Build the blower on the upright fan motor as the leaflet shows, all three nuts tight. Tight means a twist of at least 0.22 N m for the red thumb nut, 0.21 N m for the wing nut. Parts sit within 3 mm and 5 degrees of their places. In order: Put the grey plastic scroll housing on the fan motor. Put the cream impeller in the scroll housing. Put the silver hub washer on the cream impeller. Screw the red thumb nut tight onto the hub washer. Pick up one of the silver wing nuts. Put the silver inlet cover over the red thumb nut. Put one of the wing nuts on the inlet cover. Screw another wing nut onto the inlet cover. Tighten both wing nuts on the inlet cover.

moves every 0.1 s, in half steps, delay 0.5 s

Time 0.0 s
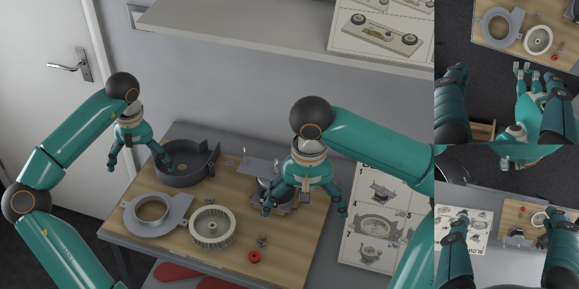C544 R527696405500600500401500513126t500425646i512574647m488574647e591675390 L438721463500600500599500487126t500575645i512426647m488426647e393689410

hold
R500502500 L500502500
Re505494497 Le499494498
R501502502e509486495 L500504500e498486497
Re510480494 Le496478493
Re512476493 L499504503e496472493
Re513472490 Le498466492
R498504501e512468486 L501504502e498460489
Re511466484 Le500458488
Re511462479 L500502500e503454486
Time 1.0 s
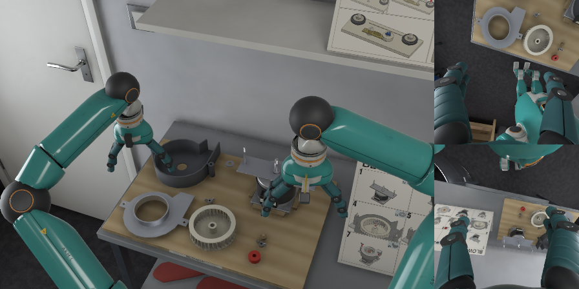C544 R528696405500600500401500514126t500425646i512574647m488574647e592672389 L438721463500600500599500487126t500575645i512426647m488426647e393686409

Re508464479 Le506456487
R503500501e505466478 L500500500e509458488
R502500499e504472479 Le509466488
Re499474479 L500498500e509470488
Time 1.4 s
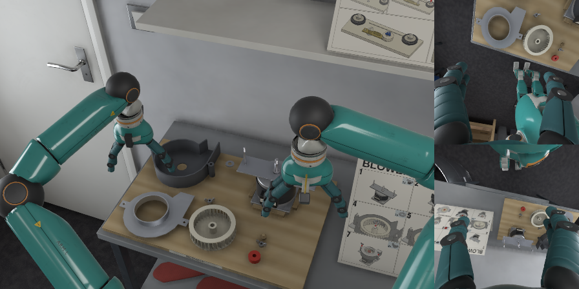C544 R527696405501600500401501514126t500425646i512574647m488574647e595665386 L438722463500600500599500487126t500575645i512426647m488426647e392677407

R500500500e499482487 L499500498e506482491
R499494498e499486487 Le503488493
R500498500
hold
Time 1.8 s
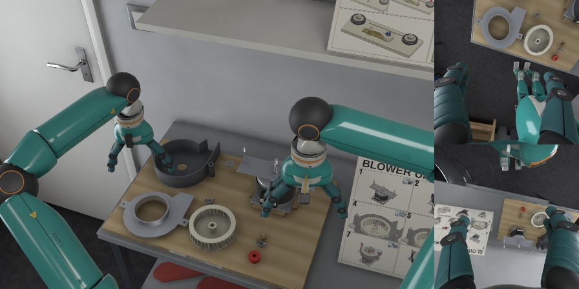C544 R528696405500600500401500514126t500425646i512574647m488574647e596658381 L438721463500600500599500487126t500575645i512426647m488426647e394668404

R500496500
hold
hold
R501526502500494500500 L504506488500480500500
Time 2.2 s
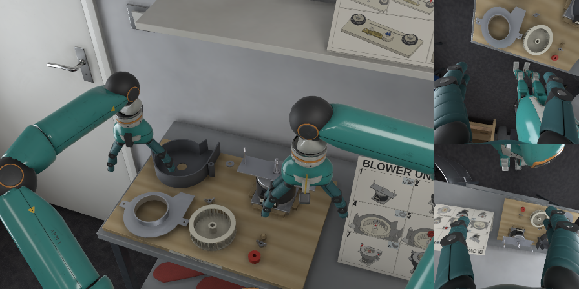C544 R527696405500600500401500514126t500425646i512574647m488574647e596655379 L438721463500600500599500486126t500575645i512426647m488426647e395666403

R502560508500488500500 L509516476500458500500
R505588511500484500500 L512524465500438500500
R506600513500480500500e520536521 L514528457500426500500e488492479
R506612513500478500500e516538523 L516532453500420500500e491488477
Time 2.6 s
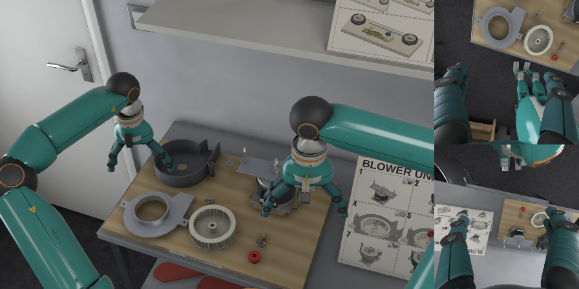C544 R527696405500600500401500514126t500425646i512574647m488574647e596655378 L438721463500600500599500487126t500575645i512426647m488426647e395666403

R506614513503478501500 L517532450500418500500e488492479
R506614513501478502500 L517536450500416500500e484506489
R504604514501478502500 L518532452502414499500e486504488
R505594511500482500500 L516536453500414500500e484514496
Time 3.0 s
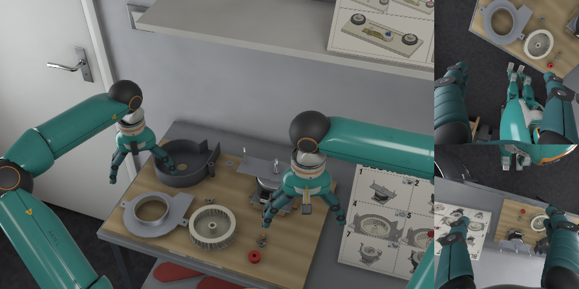C544 R528711407500600500400500504126t500425646i512574647m488574647e599662383 L440726458500600500598500522126t500575645i512426647m488426647e392665400

R503570510502486499500 L516532453500414500500
R502536503 L515534451499414498500
R501512502501498502500 L517536450499416498500
L518532452500418500500e495504499
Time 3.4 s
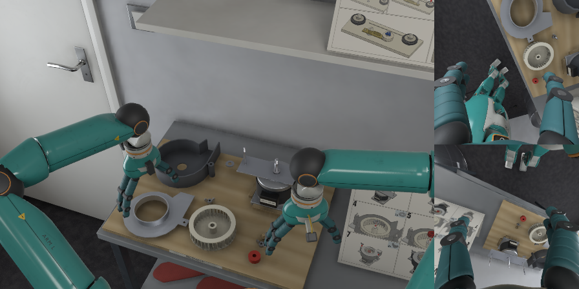C544 R529735410500600500401500488126t500425646i512574647m488574647e601672389 L444733447500600500567500574126t500575645i512426647m488426647e390664396

L515530456500422500500
L512528462500434500500
L508520471500448500500
L504510484499470498500
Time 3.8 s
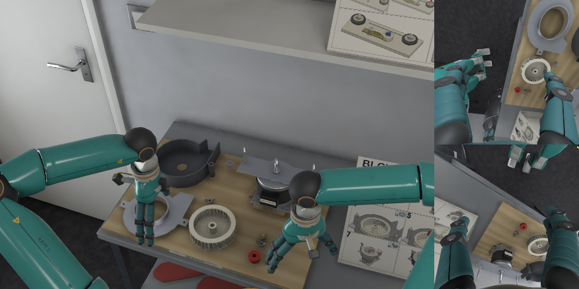C544 R530748412500600500402500479126t500425646i512574647m488574647e602676392 L448741436500600500509500600126t500575645i512426647m488426647e388666395

L501502495
hold
hold
B501501499
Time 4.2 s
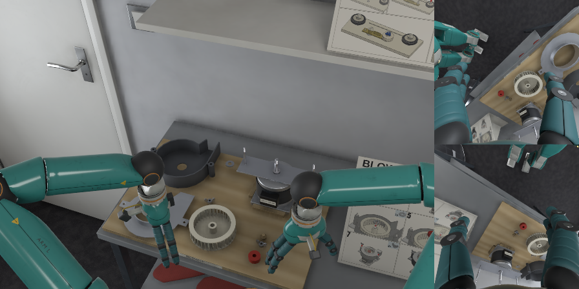C544 R530748412500600500402500479126t500425646i512574647m488574647e602676392 L451747427500600501457499590126t500575645i512426647m488426647e388666395

B504505496
B509511492
R497500502 L498502504 B513517487
B517522483
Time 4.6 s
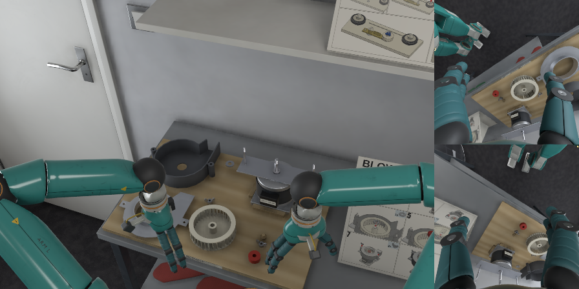C544 R530748412500600500402500479126t500425646i512574647m488574647e602676392 L451748426500600500450500586126t500575645i512426647m488426647e387666395

B521526480
B525529478
B527531475
B528534473
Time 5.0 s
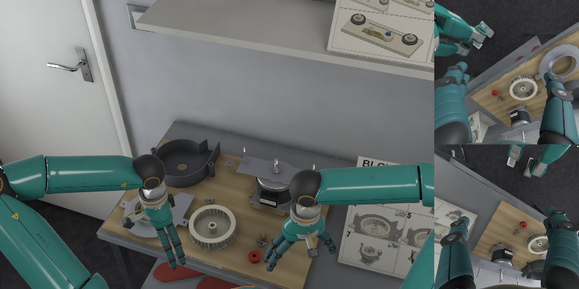C544 R528748415500600501402500482126t500425646i512574647m488574647e600676394 L450748431500600501452500588126t500575645i512426647m488426647e385666402

B529535472
B529535473
B529534473
B527533474
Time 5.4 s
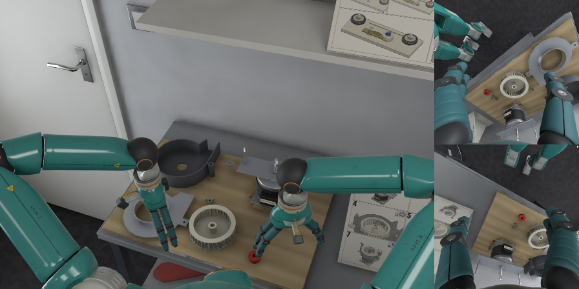C544 R523748425500600501401500488126t500425646i512574647m488574647e593676399 L446748446500600500458500591126t500575645i512426647m488426647e379666421

B525530477
B522527479
B518522482
B515518486
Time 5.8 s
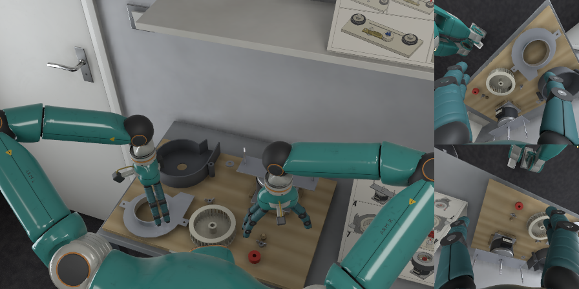C544 R517748437500600501400500496126t500425646i512574647m488574647e584676405 L442748465500600500465500594126t500575645i512426647m488426647e374666446

B511513490
B506507494
hold
hold
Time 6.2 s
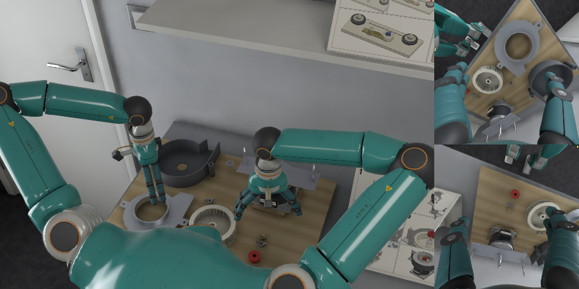C544 R513748448500600500400500503126t500425646i512574647m488574647e578676411 L440748480501600500472500596126t500575645i512426647m488426647e371666465

hold
hold
hold
Lt500501500i500499500m500499500
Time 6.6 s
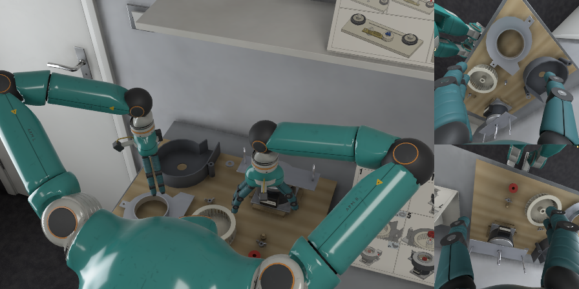C544 R512748451500600500400500505126t500425646i512574647m488574647e577676413 L439748485501600500474500596126t500575645i512426647m488426647e370666471

Lt500507496i500493497m500493497
Lt500516490i500483491m500483491
Lt500523483i500476485m500476485
Lt500521484i500478485m500478485
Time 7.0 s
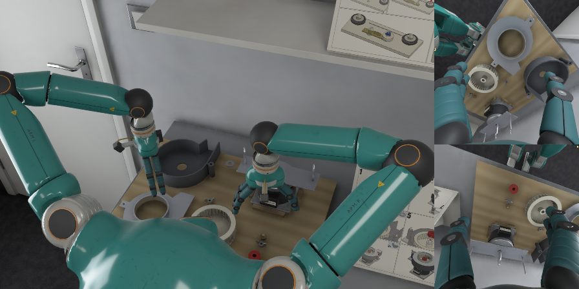C544 R512748451500600500400500505126t500425646i512574647m488574647e577676413 L440748484501600500474500596126t500575645i512426647m488426647e370666471

Li500486489m500486489
hold
hold
Lt500500499
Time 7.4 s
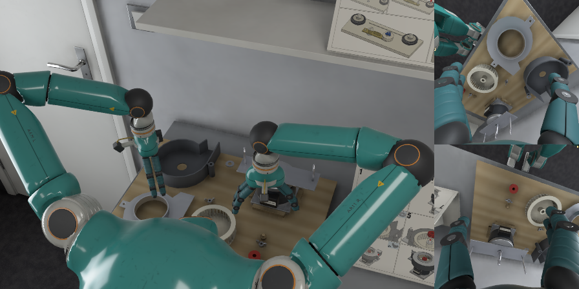C544 R512748451500600501400500505126t500425646i512574647m488574647e577676413 L440748484500600500474500596126t500589637i512411639m488411639e370666471

L502504508500504500500
L508516528500510500500
Rt500507500i500494500m500494500 L513530548500518500500
Rt500512500i500488500m500488500 L517540567500526500500
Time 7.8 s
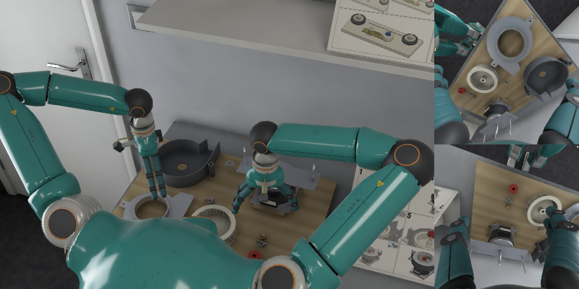C544 R512748451500600501400500505126t500425646i512574647m488574647e577676413 L440748484500600500474500596126t500602626i512398629m488398629e370666471

Rt500511500i500489500m500489500 L520546579500532500500
Rt500509499i500490499m500490499 L521550585500534500500e545526540
Rt500507500i500491500m500491500 L522552587502534499500e549526538
Rt500506500i500496500m500496500 L522552587502534499500
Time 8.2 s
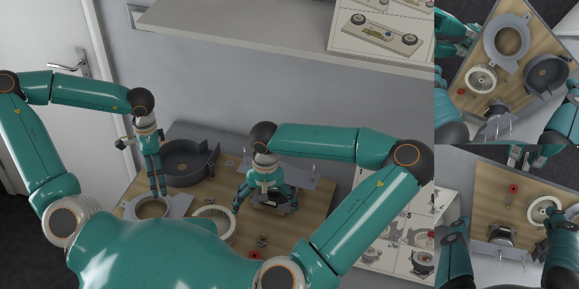C544 R512748450500600501400500505126t500427646i512572647m488572647e577676413 L441751490500600500481500598126t500602626i512398628m488398628e373667474

Rt500502500 L521552585502534499500
Rt500506502i500491501m500491501 L520552584502534499500
Rt500500499i500498500m500498500 L519546577503530501500
Rt500502500i500497500m500497500 L518536564503526501500
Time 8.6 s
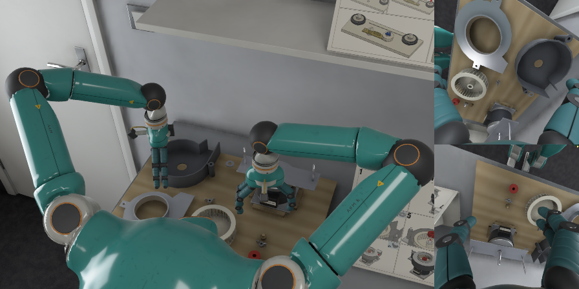C544 R512748451500600501400500505101t500440646i512558647m488558647e577676413 L446762508500600499506501600126t500602626i512398628m488398628e383673483

Rt500515500i500490500m500490500 L513526544502518499500
Rt500501500i500500499m500500499 L506512522502508499500
Rt500497499i500503499m500503499
Rt500492499
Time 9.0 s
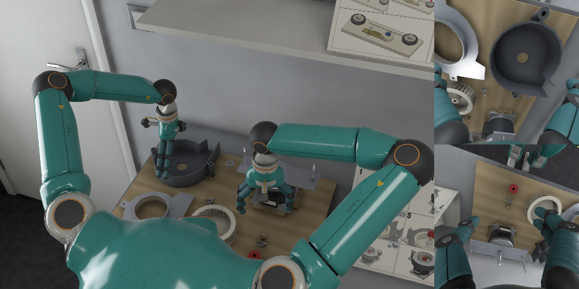C544 R512748451500600501400500505090t500445647i512552647m488552647e577676413 L450773526500600499530501595126t500602626i512398628m488398628e393683491

Ri500504500m500504500
hold
hold
L498508501
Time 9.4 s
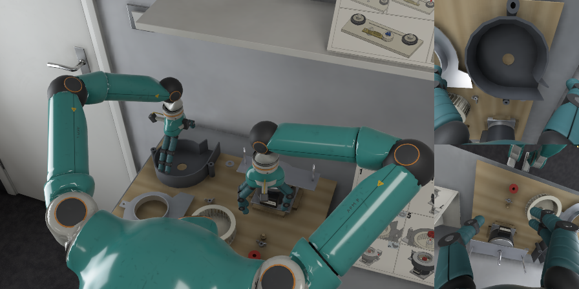C544 R512748451500600501400500505085t500448646i512550647m488550647e577676413 L451776532500600500538500592126t500602626i512398628m488398628e397687493

L498518501
L499532503
L499540503
L498542501
L500536500e510512505
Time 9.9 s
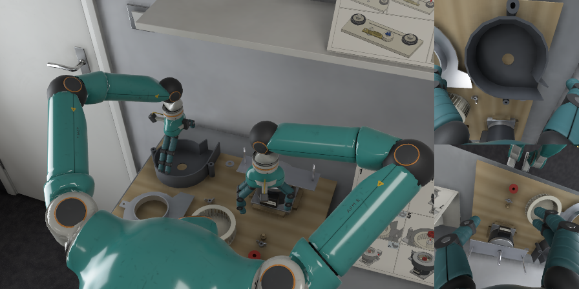C544 R512748451500600501400500505092t500445646i512554647m488554647e577676413 L451777532500600500538500593126t500602626i512398628m488398628e396687493

L500522500
hold
L500500500
Lt500495505i500506504m500506504
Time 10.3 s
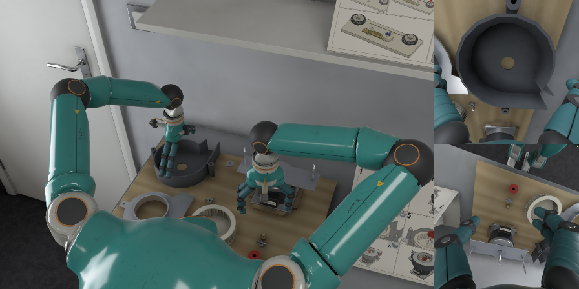C544 R512748451500600500400500505092t500445646i512554647m488554647e577676413 L451785532500600500538500593126t500602626i512398628m488398628e398691494

hold
Lt500495504
Lt500493505i500505503m500505503
Lt500494505i500505503m500505503
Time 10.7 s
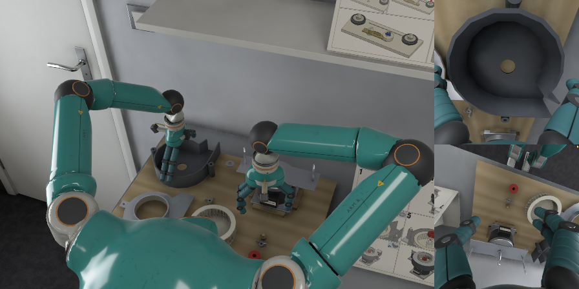C544 R512748451500600501400500505092t500445646i512554647m488554647e577676413 L451788532500600500538500593126t500602626i512398628m488398628e399692495

Li500505503m500505503
Lt500496503i500499499m500499499
hold
Lt500491505i500506504m500506504
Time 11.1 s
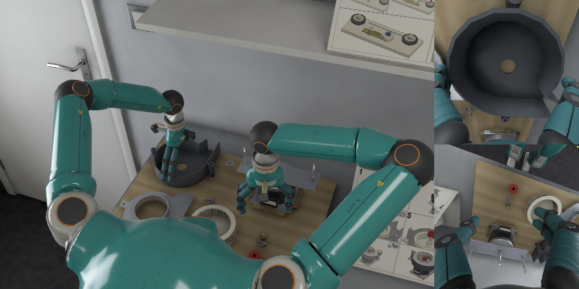C544 R512748451500600501400500505092t500445646i512554647m488554647e577676413 L451788532500600500538500593126t500596631i512404633m488404633e399692495

Lt500480510i500516509m500516509
Lt500469512i500525512m500525512
Lt500470512m500523511
L500502500t500469511m500523510
L500498500
L500490500
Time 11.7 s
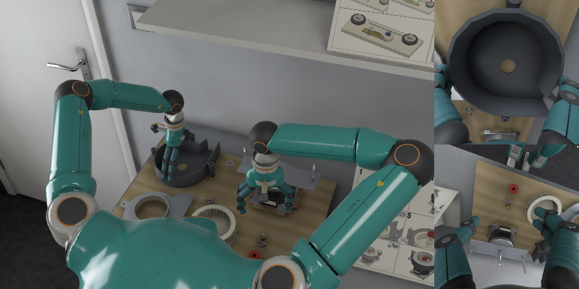C544 R512748451500600501400500505092t500445646i512554647m488554647e577676413 L451788532500600500538500593126t500589636i512406634m488406634e399692495

L500478500
L500468500
L500466500
L500472500
L502486499
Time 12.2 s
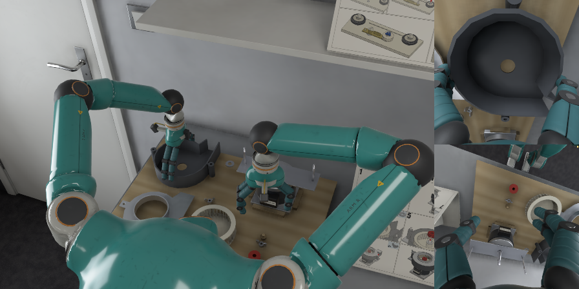C544 R512748451500600500400500505092t500445646i512554647m488554647e577676413 L451787532500600500538500593126t500588637i512408635m488408635e399691495

hold
hold
L500498500
L500488500
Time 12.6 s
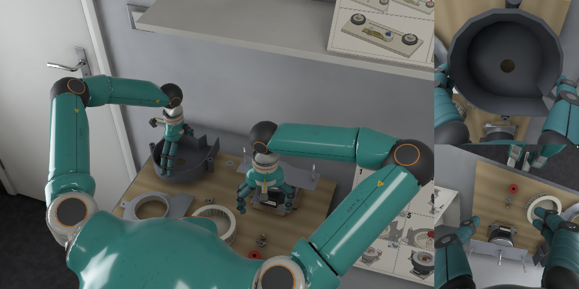C544 R512748451500600501400500505092t500445646i512554647m488554647e577676413 L451781532500600500538500593126t500588637i512408635m488408635e397688494

L500464500
Rt500508500i500493500m500493500 L500438500
Rt500513500i500488500m500488500 L500416500
Ri500488500m500488500 L500404500
Ri500488500m500488500 L502396499e492456479
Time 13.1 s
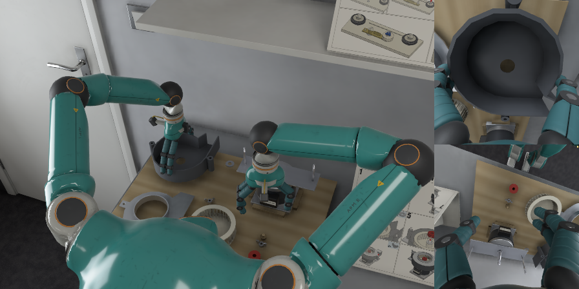C544 R512748451500600501400500505092t500445646i512554647m488554647e577676413 L451780532500600500538500593126t500588637i512408635m488408635e397688493

Rt500503500i500488500m500488500 L509402495e499458479
Rt500503500i500488500m500488500 L523418488e512466486
Rt500505500i500488500m500488500 L544438480e527474491
Rt500511500i500495500m500495500 L566464470e543482497
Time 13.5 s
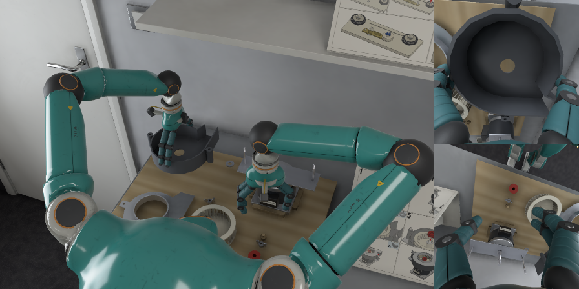C544 R512748451500600501400500505076t500453646i512546647m488546647e577676413 L451765532500600500538500593126t500588637i512408635m488408635e394681490

Rt500512500i500495500m500495500 L582480462e555484497
Rt500505500i500498500m500498500 L591498457500500500500e567492502
Rt500509498i500489498m500489498 L599494454e571492497
Rt500502500i500499500m500499500 L598500453e575498497
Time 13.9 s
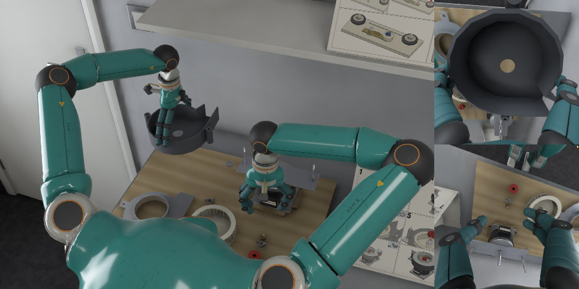C544 R512748451500600500400500505057t500458646i512533647m488533647e577676413 L454746531500600500538500593126t500588637i512408635m488408635e397673487

Rt500512497i500493498m500493498 L599498454e579498492
Rt500501501i500503501m500503501 L599500454e580502489
L598500453e580504485
Ri500504501m500504501 L596498454501500497500t500471511i500524511m500524511e580508482
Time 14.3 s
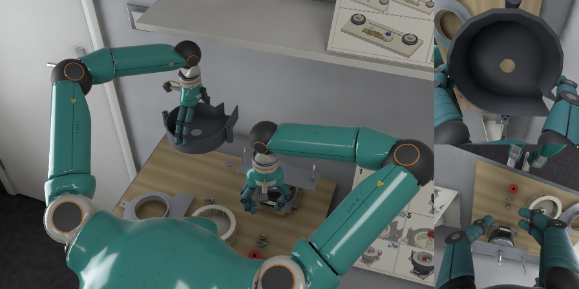C544 R512748451500600501400500505041t500469646i512527647m488527647e577676413 L473743522500600501538499593126t500588637i512408635m488408635e411671487

L596498454e580512477
Rt500499500 L592500456e584516473
L584502461
L571498466
